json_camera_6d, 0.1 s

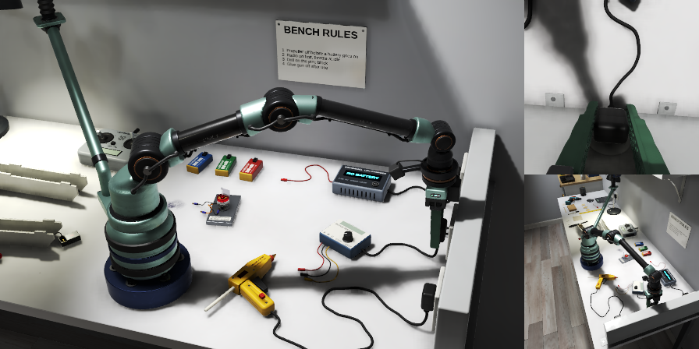R 352 123 1462, 10 83 55, 32 -55 77, 35. Camera 995, -5 -83 -55
{"arm": {"position": [0.352, 0.123, 1.462], "rotation": [-0.941, -0.102, 0.323, 0.324, -0.549, 0.771], "gripper": 0.035}}

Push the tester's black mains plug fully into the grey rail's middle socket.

{"arm": {"position": [0.364, 0.125, 1.458], "rotation": [-0.938, -0.106, 0.329, 0.332, -0.547, 0.768], "gripper": 0.026}}
